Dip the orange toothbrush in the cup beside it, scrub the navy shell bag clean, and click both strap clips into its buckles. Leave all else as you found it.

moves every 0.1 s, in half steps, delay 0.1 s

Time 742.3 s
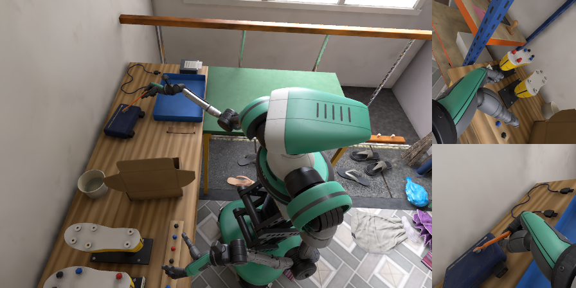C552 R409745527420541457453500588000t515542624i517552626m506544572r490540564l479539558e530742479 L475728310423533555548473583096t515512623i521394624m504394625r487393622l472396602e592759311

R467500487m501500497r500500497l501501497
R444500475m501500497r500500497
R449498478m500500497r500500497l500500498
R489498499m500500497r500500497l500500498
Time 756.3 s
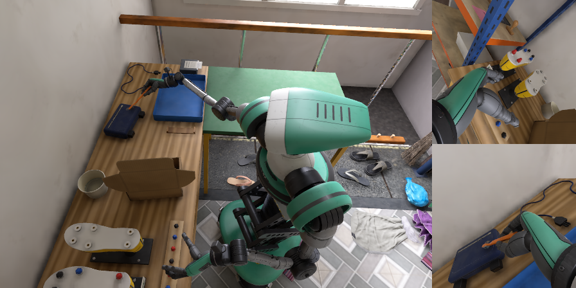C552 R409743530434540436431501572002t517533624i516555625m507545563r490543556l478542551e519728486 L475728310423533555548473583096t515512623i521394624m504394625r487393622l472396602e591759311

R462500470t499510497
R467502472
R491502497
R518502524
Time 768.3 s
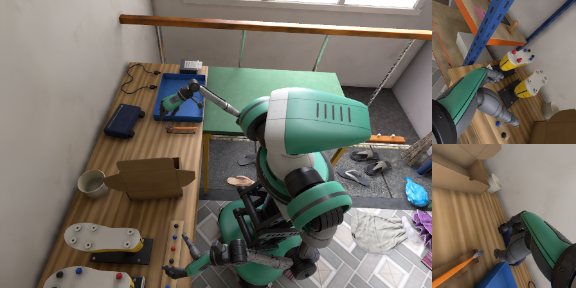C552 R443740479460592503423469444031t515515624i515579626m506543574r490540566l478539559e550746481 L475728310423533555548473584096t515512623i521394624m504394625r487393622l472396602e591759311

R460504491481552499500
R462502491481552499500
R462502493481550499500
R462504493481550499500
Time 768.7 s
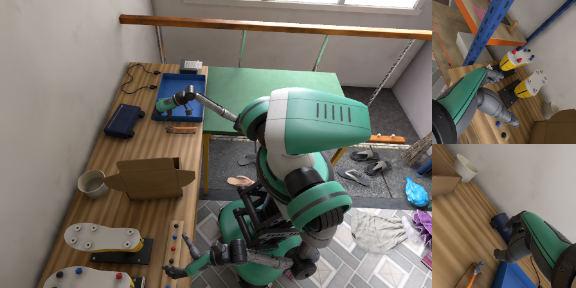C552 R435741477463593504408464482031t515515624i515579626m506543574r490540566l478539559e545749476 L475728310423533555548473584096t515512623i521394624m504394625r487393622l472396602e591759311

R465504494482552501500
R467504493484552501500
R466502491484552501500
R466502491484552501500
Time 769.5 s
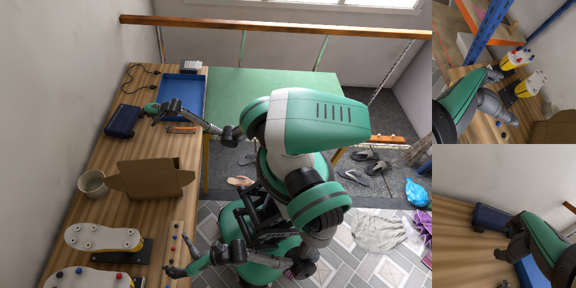C552 R420742475466594504425470559031t515515624i515579626m506543574r490540566l478539559e525753456 L475728310423533555548473584096t515512623i521394624m504394625r487393622l472396602e591759311

R469500493484552503500
R469500495484552503500
R471502494484552503500
R471502494484550503500
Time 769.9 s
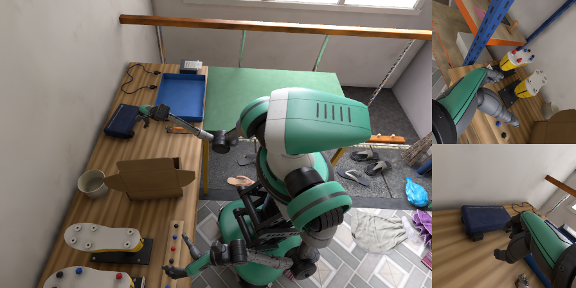C552 R414743474466594505454478586031t515515624i515579626m506543574r490540566l478539559e513748445 L475728310423533555548473584096t515512623i521394624m504394625r487393622l472396602e591759311

R471500494484550503500
R471500494484552503500
R471500494484552503500
R471504494484550503500
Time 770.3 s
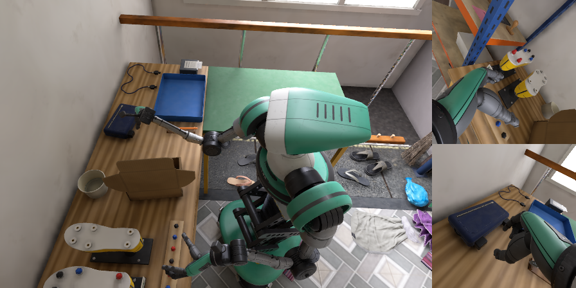C552 R407743472466594507490489599031t515515624i515579626m506543574r490540566l478539559e501739437 L475728310423533555548473584096t515512623i521394624m504394625r487393622l472396602e591759311

R476516497486544502500
R482530497488534502500
R491540498494520502500
R498540501
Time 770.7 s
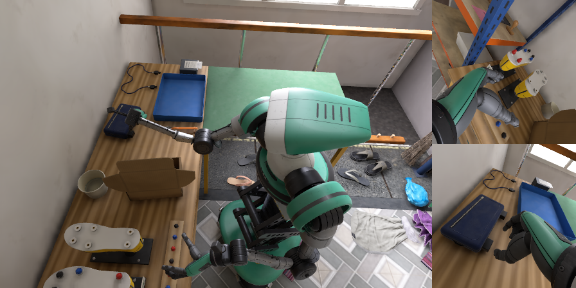C552 R403749471467594507520499598031t515515624i515579626m506543574r490540566l478539559e495731434 L475728310423533555548472583096t515512623i521394624m504394625r487393622l472396602e591759311

R500526500
hold
R502500499
hold
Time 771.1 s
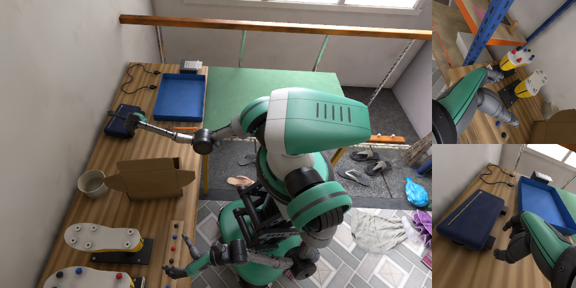C552 R402752472467594508520499598031t515515624i515579626m506543574r490540566l478539559e496732434 L475728310423533555548472583096t515512623i521394624m504394625r487393622l472396602e591759311

R498502501
R490516501
R480530502498500501500
R475538501
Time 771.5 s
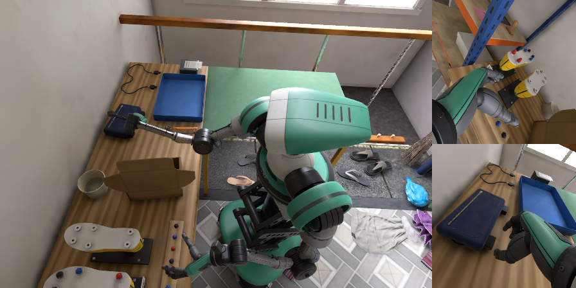C552 R401755472467594507520499598031t515515624i515579626m506543574r490540566l478539559e495730434 L475728310423533555548473583096t515512623i521394624m504394625r487393622l472396602e591759311

R478538503
R484536503
R492528502
R498516501
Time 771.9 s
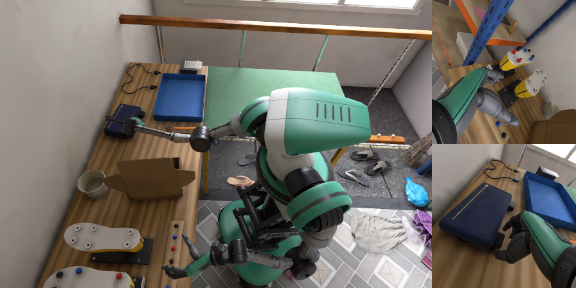C552 R397763472467594507520500598031t515515624i515579626m506543574r490540566l478539559e493728435 L475728310423533555548473583096t515512623i521394624m504394625r487393622l472396602e591759311

hold
hold
Rt500504500i500497500
Rt500506500i500495500
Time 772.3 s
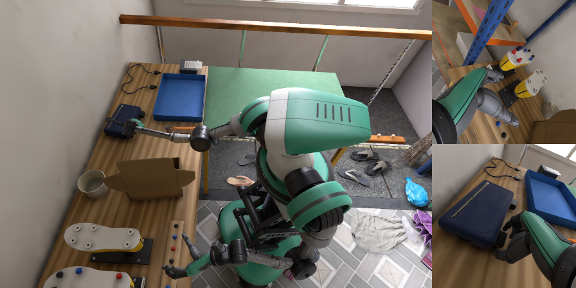C552 R397764472467594507520500598031t515515624i515578626m506543574r490540566l478539559e493728435 L475728310423533555548473583096t515512623i521394624m504394625r487393622l472396602e591759311

Ri500494500
Rt500504500i500494500
Rt500504500i500494500
Ri500494499
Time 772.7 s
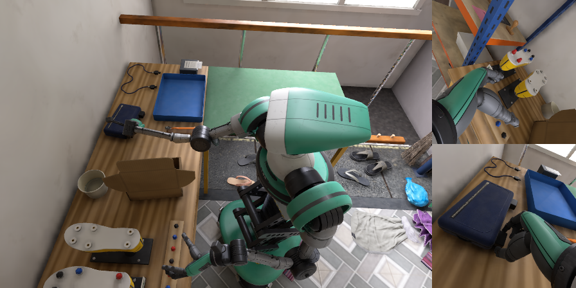C552 R397764472467594507520500598021t515521624i515572626m506543574r490540566l478539559e493728435 L475728310423533555548473583096t515512623i521394624m504394625r487393622l472396602e591759311

Rt500504500i500499499
Rt500504500
Rt500503499i500494499
Rt501512497i502483497m500500497r500500498l501501498
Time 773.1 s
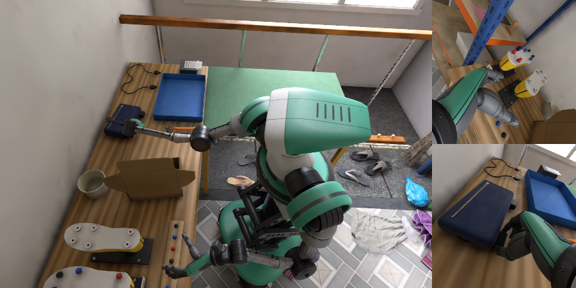C552 R397764472467594507520500598019t515524624i515573625m506543574r490540566l478539559e493728435 L475728310423533555548473583096t515512623i521394624m504394625r487393622l472396602e591759311

Rt501520494i503474493r500500497
Rt502524493i504473492m500500497l501501497
Rt502525492m500500497r500500497
Rm500500497r500500497l500500498
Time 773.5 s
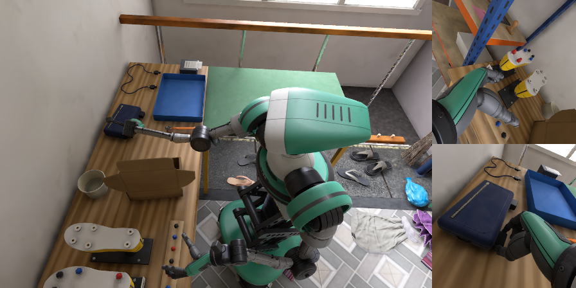C552 R397764472467594507520500598017t516524624i516569626m506543570r490540563l479540556e493728435 L475728310423533555548473583096t515512623i521394624m504394625r487393622l472396602e591759311

Rm500500497r500500497l500500498
Rm500500497r500500497l500500498
hold
Ri502474491m500500497r500501497l500501498
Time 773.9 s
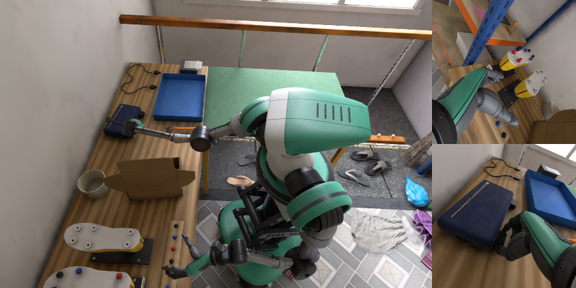C552 R397764472467594507520500598017t516525624i517569626m506543567r490540559l479540554e493728435 L475728310423533555548473583096t515512623i521394624m504394625r487393622l472396602e591759311

hold
hold
R500498500m500501498r499501499l500501498
hold
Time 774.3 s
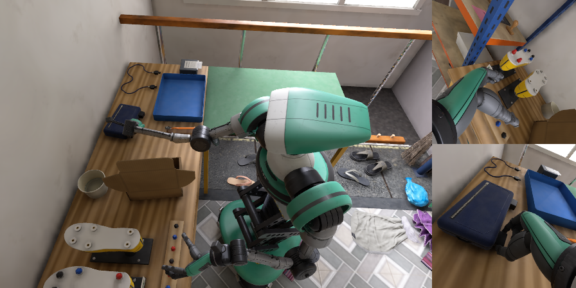C552 R397764472467594507520500598017t515524624i515569625m506543565r491541557l479541552e493728435 L475728310423533555548472583096t515512623i521394624m504394625r487393622l472396602e591759311

hold
R506498498500494500500m500501499r500502499
R515498495501486502500
R523498493500478500500
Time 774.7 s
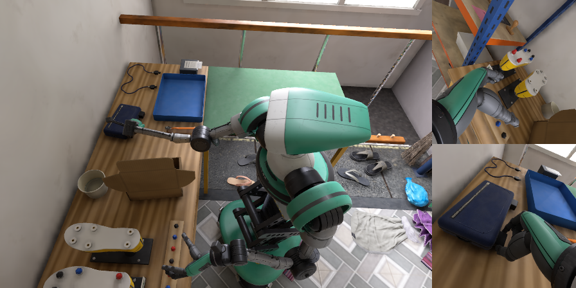C552 R398764472466594505515500599018t516524624i515569625m506545563r490543556l478542551e495731435 L475728310423533555548472583096t515512623i521394624m504394625r487393622l472396602e591759311

R525498494500476500500
R525498494500474500500
R525498494500474500500
R524498495498474501500e538536514
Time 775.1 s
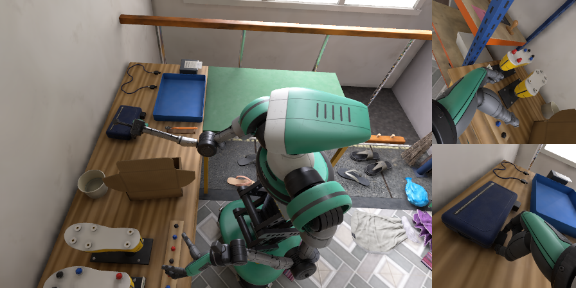C552 R402764470466594500499500600018t518524624i514569625m506545562r490543556l478542551e503741435 L475728310423533555548473583096t515512623i521394624m504394625r487393622l472396602e591759311

R522498497498472501500t498525492e537532524
R520498498500472500500e535528525
R520498498500474500500
R520498496498472501500t495525492
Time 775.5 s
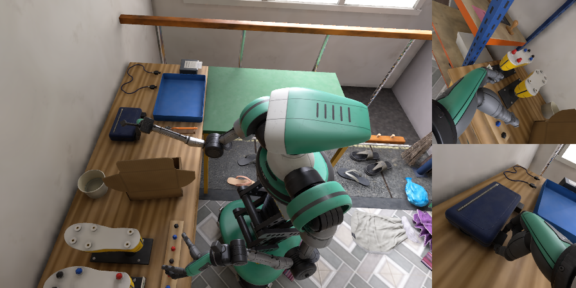C552 R407764470466594494480499598018t520524624i514569625m506545562r490543556l478542551e511747440 L475728310423533555548473583096t515512623i521394624m504394625r487393622l472396602e591759311

R518498499498472501500
R516500499498472501500
R515500502498472499500
R515498502499474498500
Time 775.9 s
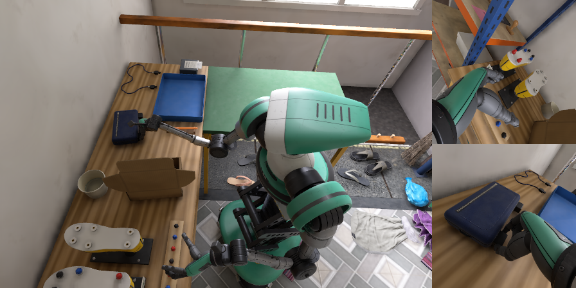C552 R411764469468594487462500592018t519524624i514569625m506545562r490543556l478542551e516751443 L475728310423533555548473583096t515512623i521394624m504394625r487393622l472396602e591759311

R513498500500474500500t494525492
R513500500498472501500
R511500503498472501500e521506535
R509500502500472500500e518502540
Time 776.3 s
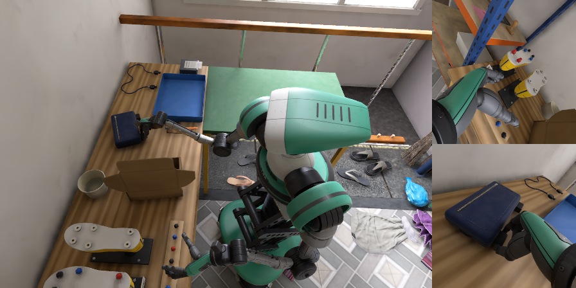C552 R414764469471594481443499582018t519524624i514569625m506545562r490543556l478542551e521753448 L475728310423533555548472583096t515512623i521394624m504394625r487393622l472396602e591759311

R509500502499472498500
R508500500498472499500t492525492i505474491
R506500500498470501500
R504500501498470501500
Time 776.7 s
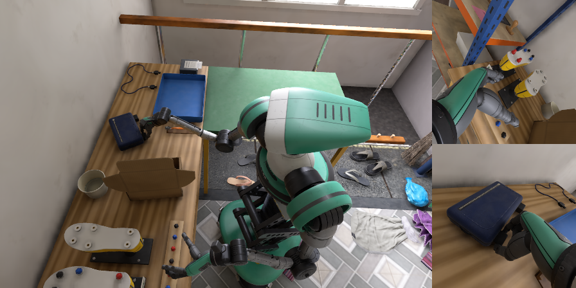C552 R416764469475594477430499572018t520524624i515569625m506545562r490543556l478542551e524753453 L475728310423533555548473583096t515512623i521394624m504394625r487393622l472396602e591759311

R502500501498472499500t490525491
R502500501499472498500
R502500501500472500500
R500500500498472501500
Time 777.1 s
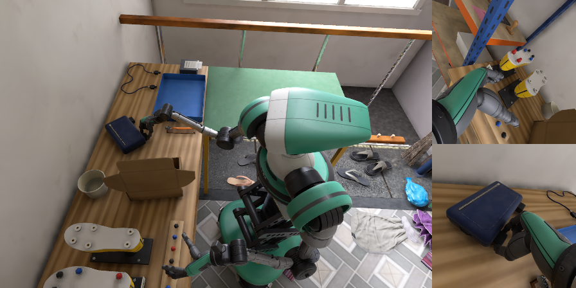C552 R416764470480594473418499557018t519524624i515569625m506545562r490543556l478542551e524752458 L475728310423533555548473583096t515512623i521394624m504394625r487393622l472396602e591759311

R499500498498470501500
R498500499500470500500
R498500499500472500500
R496500499499472498500
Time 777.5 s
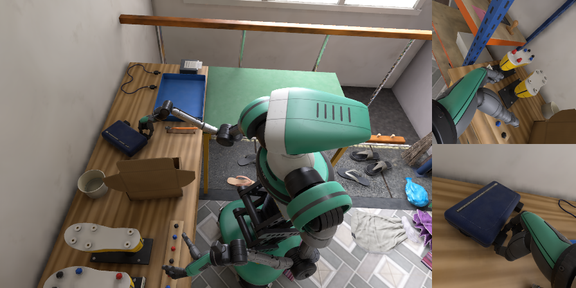C552 R416764470486594469408499540018t518524624i515569625m506545562r490543556l478542551e523750461 L475728310423533555548473583096t515512623i521394624m504394625r487393622l472396602e591759311

R495500497498472499500
R493500498500472500500t490525491
R497500497500472500500
R518500499500474500500
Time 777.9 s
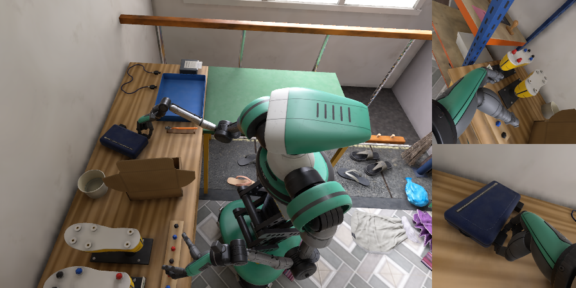C552 R415764469493594467402500520018t517524624i515569625m506545562r490543556l478542551e521747465 L475728310423533555548473583096t515512623i521394624m504394625r487393622l472396602e591759311

R542502500500476500500
R563502500500480500500
R575502500498482499500
R580502501498484499500t496524493
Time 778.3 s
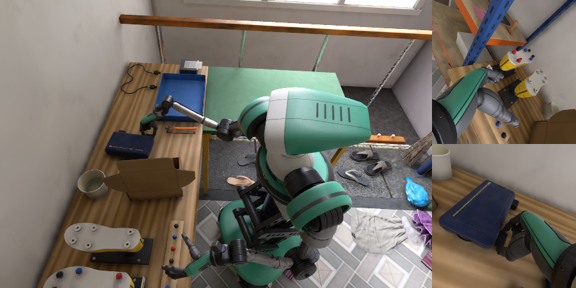C552 R424764469497594466400499507017t512525624i516570625m506545562r490543556l478542551e529749467 L475728310423533555548472583096t515512623i521394624m504394625r487393622l472396602e591759311

R580502501499484498500
R580502501499484498500t500523493
R580502501499486498500
R580502501500486500500
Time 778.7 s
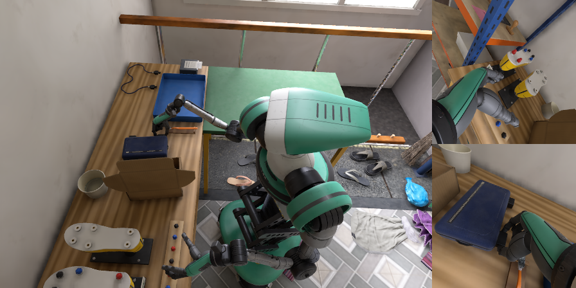C552 R441764469501594466400500497017t511526624i517570626m506545562r490543556l478542551e541753468 L475728310423533555548472583096t515512623i521394624m504394625r487393622l472396602e591759311

R578502502500486500500
R565502501499488498500t501523493
R548502500499490498500
R527502500
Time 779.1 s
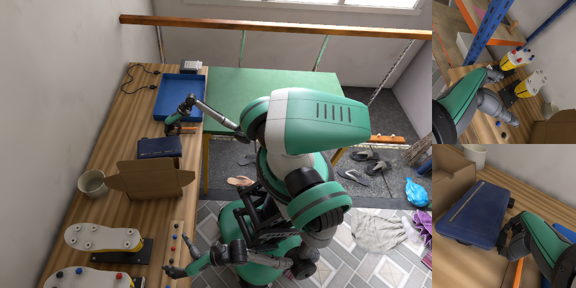C552 R455764469504594466401500488017t512525624i517570626m506545562r490543556l478542551e551754468 L475728310423533555548473583096t515512623i521394624m504394625r487393622l472396602e591759311

hold
hold
Rt502523493
hold
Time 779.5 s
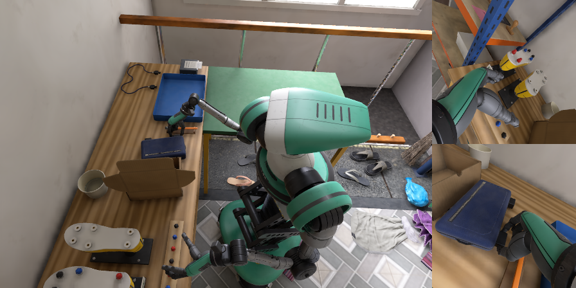C552 R458764469504594466401500487017t512525624i517570626m506545562r490543556l478542551e552754468 L475728310423533555548472583096t515512623i521394624m504394625r487393622l472396602e591759311

hold
R500500500
hold
Rt503524493
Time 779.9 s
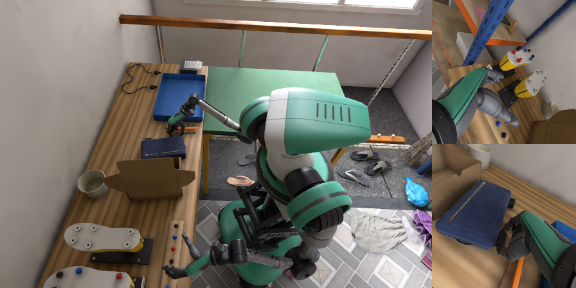C552 R457764469504594466401500487017t513525624i517570626m506545562r490543556l478542551e552754468 L475728310423533555548472583096t515512623i521394624m504394625r487393622l472396602e591759311

hold
Rt502515497i501484496
Rt500503500i500497500
Rt500499500i500501500
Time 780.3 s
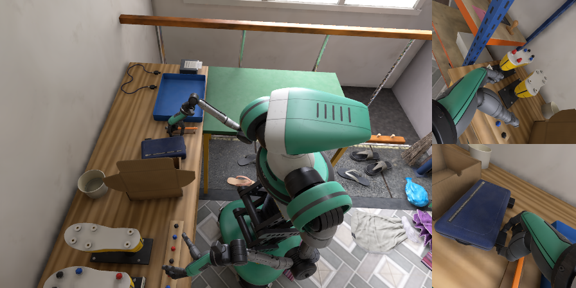C552 R458764469504594466401500487018t513524624i517570626m506545562r490543556l478542551e552754468 L475728310423533555548473583096t515512623i521394624m504394625r487393622l472396602e591759311

Rt499499500i500501500
Rt499498500i500502500
Rt499498500i500502500
Rt501492500i500507500m500499503r500498502l500499502
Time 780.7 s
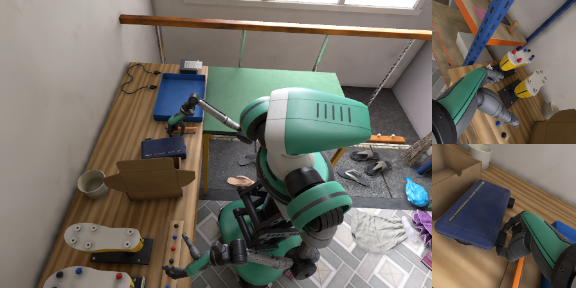C552 R458764469504594466401500487021t513522624i517573626m506545562r490543556l478542551e552754468 L475728310423533555548473583096t515512623i521394624m504394625r487393622l472396602e591759311

Ri499507500m500498507r500497504l500499503
Rt502494500i499504499m500498508r500498507l501497504
Ri498501499m500499507l501499505
Rm500500505r500500504
